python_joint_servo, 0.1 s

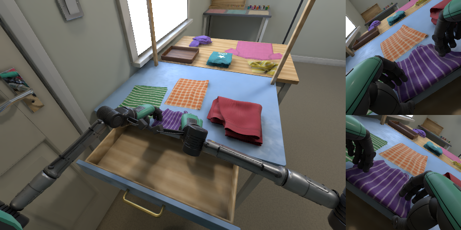R joints 61 16 -80 96 4 -68 85, 539 97 803, 26 22 -94, 96 4 27, 39, tips 15 20 124, 21 74 125, 4 74 125, -13 74 121, -28 76 109. L joints 16 40 -14 107 43 -48 9, 555 215 802, 21 -23 -95, -93 24 -26, 38, tips 15 -20 124, 21 -73 125, 4 -74 125, -12 -74 122, -27 -76 109. Torso joints 222. Base. Head 14 36. Camera 151 22 1276, 69 20 -69, 24 -97 -4
right.servo_j([1.062, 0.286, -1.396, 1.668, 0.069, -1.189, 1.488])
right.gripper.move(0.039)
right.move_thumb(0.015, 0.020, 0.124)
right.move_index(0.021, 0.074, 0.125)
right.move_middle(0.004, 0.074, 0.125)
right.move_ring(-0.013, 0.074, 0.121)
right.move_little(-0.028, 0.076, 0.109)
left.servo_j([0.280, 0.692, -0.246, 1.873, 0.753, -0.846, 0.160])
left.gripper.move(0.038)
left.move_thumb(0.015, -0.020, 0.124)
left.move_index(0.021, -0.073, 0.125)
left.move_middle(0.004, -0.074, 0.125)
left.move_ring(-0.012, -0.074, 0.122)
left.move_little(-0.027, -0.076, 0.109)
torso.move(0.222)
base.move(0.000, 0.000, 0.000)
head.move(0.248, 0.621)

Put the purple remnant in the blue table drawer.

right.servo_j([1.061, 0.285, -1.393, 1.655, 0.082, -1.178, 1.479])
right.move_index(0.021, 0.073, 0.125)
right.move_little(-0.028, 0.077, 0.109)
left.servo_j([0.292, 0.685, -0.255, 1.860, 0.742, -0.855, 0.164])
left.move_little(-0.028, -0.076, 0.109)
